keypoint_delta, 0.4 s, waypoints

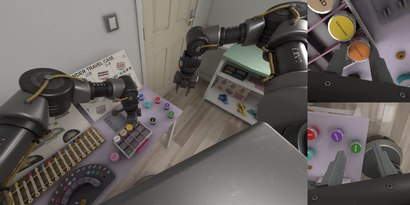R 159 492 461, 0 100 0, 92 0 -40, 46. L -112 625 350, 0 100 1, -8 -1 100, 37. Base. Camera 675, 0 78 62, 100 0 0

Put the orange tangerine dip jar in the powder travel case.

R499500500 L500502500499500515501500485 B500500501
